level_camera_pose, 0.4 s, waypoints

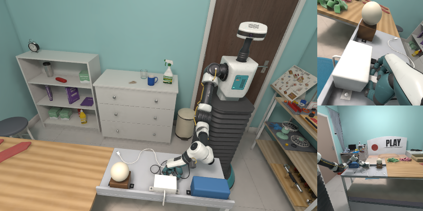R 110 808 543, -10 95 -30, -96 -2 27, 5, tips 15 33 106, 18 60 109, 7 45 63, -10 43 56, -22 42 51. Base. Camera 842, 3 54 84, 100 -6 0
R527702386490595470404498527005t500500500i500500500m500500500r500500500l500500500 B500500500

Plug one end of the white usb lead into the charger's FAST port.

R527702384488595471405498531000t505518490i504481487r499500500l501499500
